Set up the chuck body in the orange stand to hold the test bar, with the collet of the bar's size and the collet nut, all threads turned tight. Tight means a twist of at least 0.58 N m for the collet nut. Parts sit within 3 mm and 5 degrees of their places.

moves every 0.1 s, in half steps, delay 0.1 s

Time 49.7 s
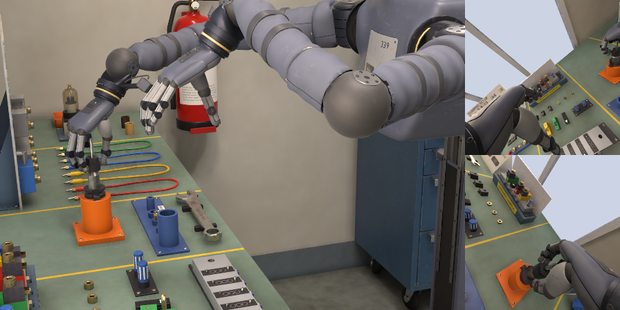C519 R420636642500600500439500421032t515523624i523570625m506570625r490540566l479539559e490581717 L474594571500600500596500526096t515512623i521394624m504394625r487393622l472396602e541573514

R498500499500424500500t500503500i500497500m500495500
R500502500500418500500t500503500i500497500
R501502498500414500500t500499500i500496500m500501500
R503500499500440500500t500504499i500499500m500498499
R502498501500476500500t501512497i499496499m500494498r500500497l500500498
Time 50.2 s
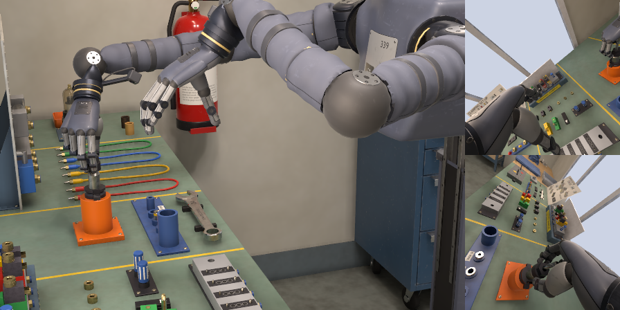C519 R420636641500600500503500400029t515523624i524567625m506567625r490540566l479539560e486585700 L474595571500600500596500526096t515512623i521394624m504394625r487393622l472396602e541573514

Rt501518496i499494498m500491497l501500497
Rt501513497i499495499m500494498r500500497
Ri500494499m500493498r500500497l501501497
Rt500512497
Rr500500497l500500498
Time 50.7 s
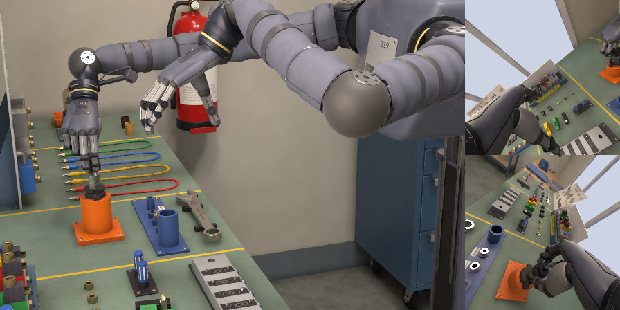C519 R420636642500600500505500400025t516526624i524567625m506566625r491540561l479540555e486585699 L474594571500600500596500526096t515512623i521394624m504394625r487393622l472396602e541573514

R500498500r500500497l500500498
hold
Rr500501497l500501498
hold
hold
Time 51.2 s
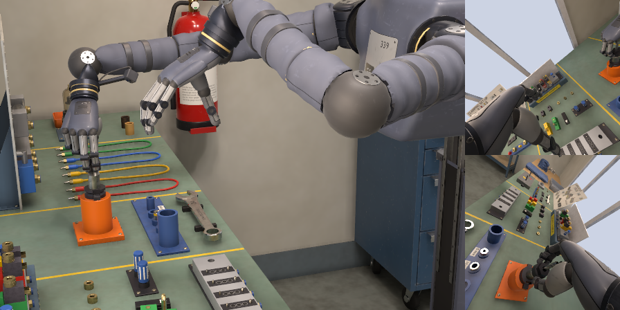C519 R420636642500600500505500400025t516526624i524567625m506566625r491541557l479541552e486585699 L474594571500600500596500526096t515512623i521394624m504394625r487393622l472396602e541573514

R500498500502536501500r499501499l500501499e511496550
R500498500502574501500
R503498503499584502500t501514497m500492497r499501499l500501499
R501498503497580501500t501512497r500501499
R501498498497576501500e510472539
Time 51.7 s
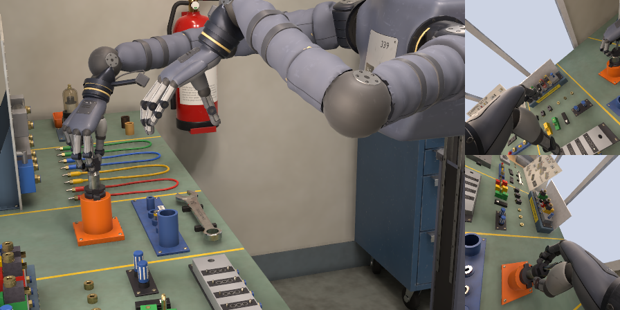C519 R420636642500600501450501413025t515526624i524567625m506567625r490542556l478542551e490583715 L474594572500600500596500526096t515512623i521394624m504394625r487393622l472396602e541573514

R501498498500574500500t502514496i498493498r500501500
R501498498500576500500i498495498e502486507
R501498498498578499500t502513497
R501498498498584499500t502515496i499494498
R501498498500594500500t503517495i499493498m499491496
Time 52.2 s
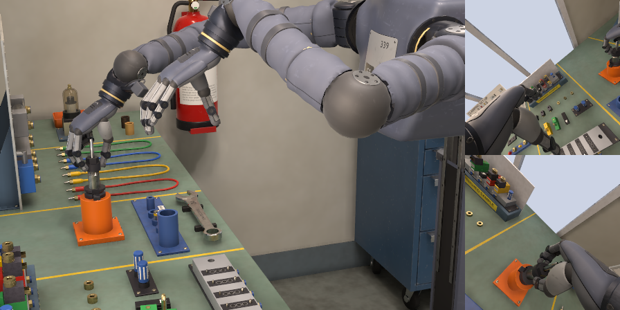C519 R420636642500600500405500468025t515526624i523567625m506566625r490543556l478542551e489579715 L474594572500600500596500526096t515512623i521394624m504394625r487393622l472396602e541573514

R501498498502602501500t503519495i499492498m499490496e480498439
R501498498500608500500
R498498499500612500500
R498498499501612498500t502518495e483504389
R500498500503610499500t501510498i499495499m500494498
